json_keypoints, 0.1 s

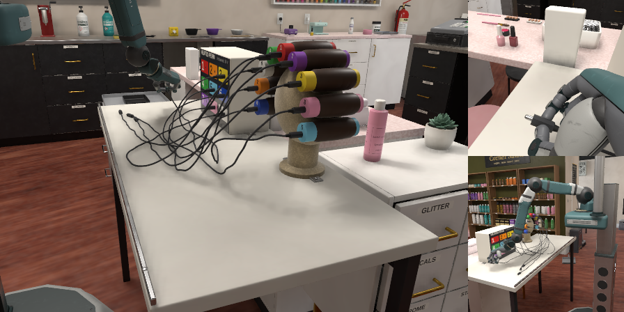R 553 413 57, 1 60 -80, 100 -4 -2, 1, tips 19 34 106, 19 56 108, 7 45 62. Camera 254 -1036 370, 34 87 -36, 93 -36 2
{"arm": {"points": [551.6, 340.9, 152.4, 542.5, 413.8, 56.9, 563.6, 412.9, 56.5], "thumb": [18.5, 34.3, 106.1], "index": [19.3, 55.6, 108.1], "middle": [6.5, 45.2, 62.1]}}

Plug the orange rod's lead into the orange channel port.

{"arm": {"points": [549.3, 317.9, 182.9, 539.4, 395.2, 91.1, 559.1, 392.3, 88.7], "thumb": [20.5, 47.3, 99.1], "index": [20.6, 44.4, 101.8], "middle": [6.6, 45.2, 62.0]}}
